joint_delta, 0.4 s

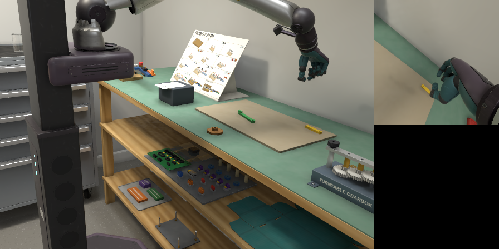R joints 16 68 -42 56 81 54 -77, 684 -322 1026, 0 0 -100, 100 9 0, 9, tips 18 30 107, 18 65 108, 6 43 74, -10 40 66, -21 39 59. Torso joints 817. Base. Camera -330 -1047 1301, 54 76 -36, 82 -57 4

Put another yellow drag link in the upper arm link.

R547620492382521410617501t500500500i500500500m500500500r500500500l501500499 B500500500
